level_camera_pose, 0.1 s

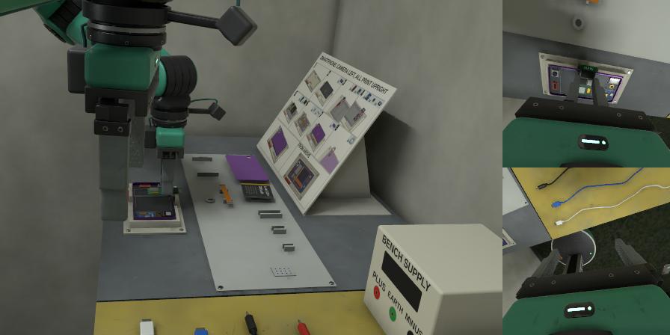R -96 188 452, 0 100 0, 8 0 -100, 110. L -123 402 948, 0 100 0, 21 0 -98, 24. Base. Camera 451, 3 35 94, 100 -10 0
R476547363500600500508500400110 L469601487500600500521500402024 B500500500

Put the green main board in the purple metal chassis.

L464601493500600500521500402022
